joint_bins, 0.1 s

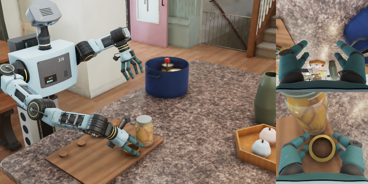R joints 67 4 -24 34 65 -77 25, 682 -46 38, 21 69 -70, 96 -29 0, 56, tips 18 -38 131, 19 35 131, -19 43 131, -19 -43 131. L joints 137 83 -109 137 -89 93 150, 398 295 183, 42 7 -91, -14 99 1, 73, tips 19 45 131, 19 -45 131, -19 -45 131, -19 44 131. Torso joints 688. Base. Camera 1426 -877 808, -59 69 -42, 76 64 -2

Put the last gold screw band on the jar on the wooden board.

128 128 128 128 128 128 128 150 128 128 128 128 128 128 128 127 128 128 128 128 128 128 128 128 128 128 128 166 128 128 128 128 128 128 128 128 128 128 128 128 128 128 128 128
